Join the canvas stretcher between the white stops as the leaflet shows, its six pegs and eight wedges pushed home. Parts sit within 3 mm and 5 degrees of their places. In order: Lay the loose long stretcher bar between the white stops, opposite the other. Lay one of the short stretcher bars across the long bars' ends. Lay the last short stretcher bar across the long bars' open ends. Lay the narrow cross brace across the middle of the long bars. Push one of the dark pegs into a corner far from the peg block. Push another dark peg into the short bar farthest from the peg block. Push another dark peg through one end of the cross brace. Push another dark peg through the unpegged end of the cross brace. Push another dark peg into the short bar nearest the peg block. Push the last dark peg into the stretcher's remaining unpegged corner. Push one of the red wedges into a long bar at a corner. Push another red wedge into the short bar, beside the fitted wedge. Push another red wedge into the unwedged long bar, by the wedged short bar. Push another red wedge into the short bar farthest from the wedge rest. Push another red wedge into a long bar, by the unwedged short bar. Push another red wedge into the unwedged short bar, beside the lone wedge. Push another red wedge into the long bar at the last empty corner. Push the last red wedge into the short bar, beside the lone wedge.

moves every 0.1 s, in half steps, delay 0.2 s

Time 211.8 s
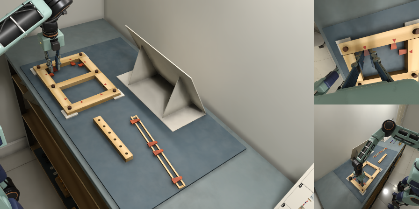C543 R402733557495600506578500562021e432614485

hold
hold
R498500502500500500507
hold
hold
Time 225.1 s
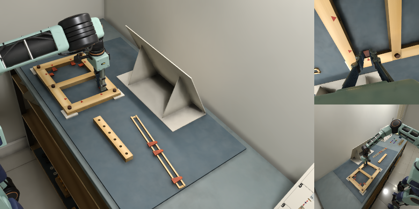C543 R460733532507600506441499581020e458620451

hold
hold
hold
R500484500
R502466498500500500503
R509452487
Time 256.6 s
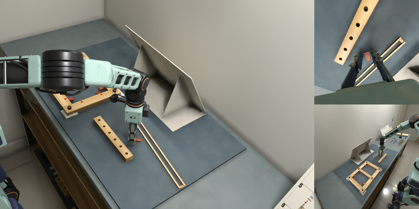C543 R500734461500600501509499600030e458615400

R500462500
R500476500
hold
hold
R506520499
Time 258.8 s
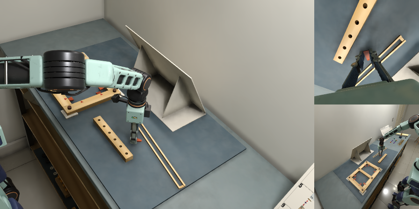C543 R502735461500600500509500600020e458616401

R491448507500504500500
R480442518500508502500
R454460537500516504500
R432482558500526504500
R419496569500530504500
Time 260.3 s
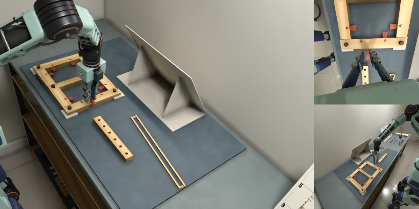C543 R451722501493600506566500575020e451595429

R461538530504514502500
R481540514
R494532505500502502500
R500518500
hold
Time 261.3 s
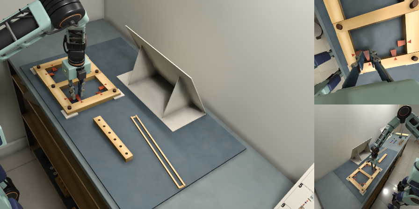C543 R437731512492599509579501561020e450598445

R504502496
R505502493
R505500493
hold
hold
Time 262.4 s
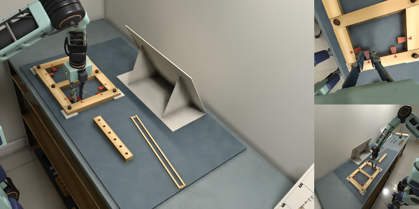C543 R439732509493599508579500562020e450598444

R503500494496500496500
R502502498489500493500
R500504500483500488500
R500504502482500486500
R500502502487500489500
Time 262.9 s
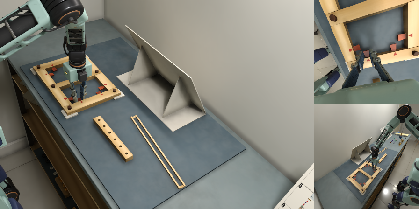C543 R440733508497600502579501561021e448597447

R502500500491500493500
R502500498
hold
hold
hold
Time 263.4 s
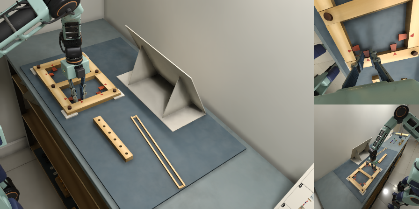C543 R440733508505600493579500561020e444597456

R500500498500500500507
hold
hold
hold
hold
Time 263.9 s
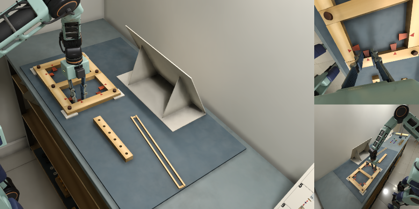C543 R440733508505600493579500561028e444596456

hold
R500498502500500500518
R498496502
R498482502
R498466502500498500500
R495448507500490500500
R490440515502478502500
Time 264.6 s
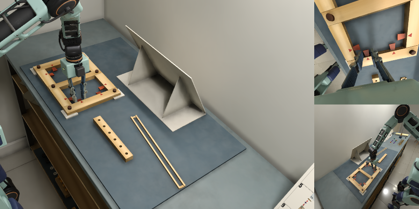C543 R440729509505600493579500562028e443594454

R481448528502462504500
R476464537502448504500
R472470543502438504500
R471468547502434504500
R469468548503434506500
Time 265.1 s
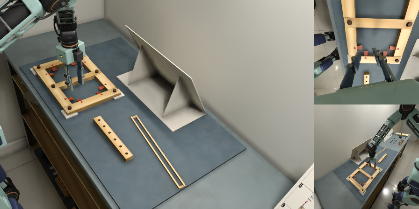C543 R434716516504600498548500588046e442590451

R471470545501438506500
R476474539500446504500
R479480530500456504500
R484484522500468504500
R492490515500480502500
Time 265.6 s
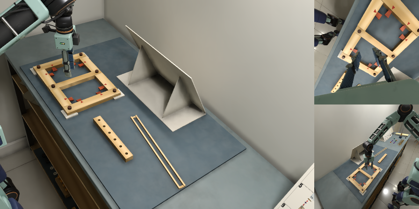C543 R427709527501600500499500600046e444593453

R497496508500490500500
hold
R500500500
hold
hold
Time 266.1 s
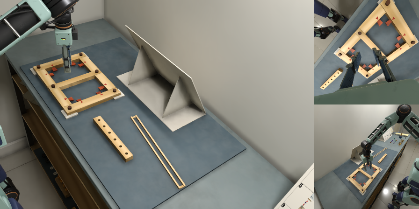C543 R426707530500600500486500599046e444595454

hold
hold
hold
hold
hold
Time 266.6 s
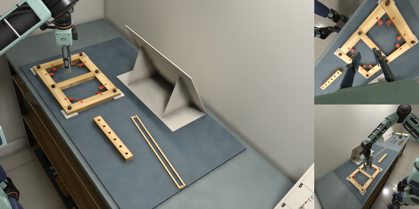C543 R426707530500600500486500599046e444595454

hold
hold
hold
hold
hold
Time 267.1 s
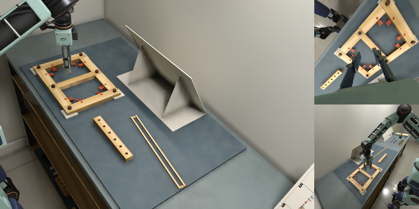C543 R426707530500600500486500599046e444595454

done
